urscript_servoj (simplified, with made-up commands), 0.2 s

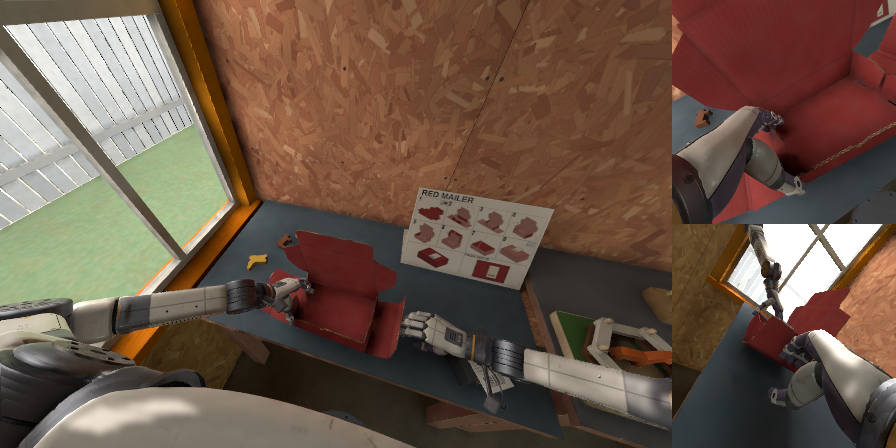R joints 62 54 -121 96 27 33 20, 384 -119 78, 11 56 -82, 15 81 57, 48, tips 15 15 124, 21 78 125, 5 78 126, -12 79 122, -27 81 109. L joints 8 64 -54 115 22 -28 63, 392 215 61, -6 -35 -93, -99 15 0, 96, tips 16 10 123, 21 -105 125, 3 -107 125, -13 -106 121, -28 -104 103. Torso joints 836. Camera 127 22 749, 67 20 -72, 28 -96 0
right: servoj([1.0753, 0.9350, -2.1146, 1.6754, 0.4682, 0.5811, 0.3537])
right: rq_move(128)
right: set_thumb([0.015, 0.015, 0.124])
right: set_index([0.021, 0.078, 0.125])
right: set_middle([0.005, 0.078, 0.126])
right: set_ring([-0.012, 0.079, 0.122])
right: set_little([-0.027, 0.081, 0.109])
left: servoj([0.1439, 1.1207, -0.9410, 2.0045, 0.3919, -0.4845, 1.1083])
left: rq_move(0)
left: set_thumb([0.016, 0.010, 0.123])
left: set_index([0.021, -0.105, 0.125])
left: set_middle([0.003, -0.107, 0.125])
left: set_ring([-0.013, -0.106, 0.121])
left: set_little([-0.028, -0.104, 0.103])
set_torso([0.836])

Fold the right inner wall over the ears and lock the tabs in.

right: servoj([1.0749, 0.8919, -2.0810, 1.6873, 0.4870, 0.5518, 0.3629])
right: rq_move(125)
right: set_index([0.021, 0.079, 0.125])
right: set_middle([0.004, 0.080, 0.126])
right: set_ring([-0.012, 0.078, 0.122])
left: servoj([0.1581, 1.1181, -0.9594, 1.9885, 0.4258, -0.4702, 1.0939])
left: rq_move(28)
left: set_thumb([0.017, 0.008, 0.123])
left: set_middle([-0.008, -0.099, 0.125])
left: set_ring([0.005, -0.103, 0.121])
left: set_little([-0.028, -0.105, 0.102])
